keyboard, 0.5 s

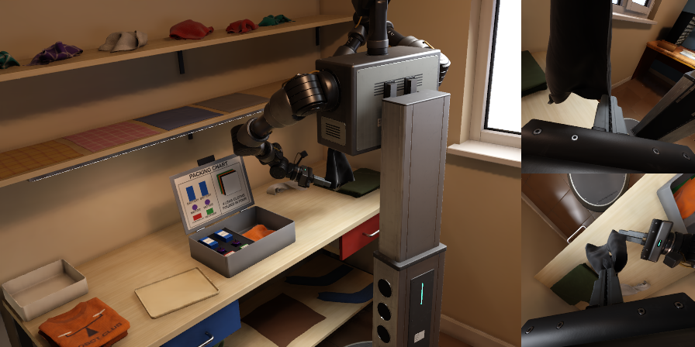R 265 613 1910, -3 100 8, -95 0 -31, 2. L 219 794 1870, 92 37 -7, -8 0 -100, 2. Base. Camera 1746, -3 36 93, 100 7 0

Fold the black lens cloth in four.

R> a1 L> a1 x2 B 0 0 0.2
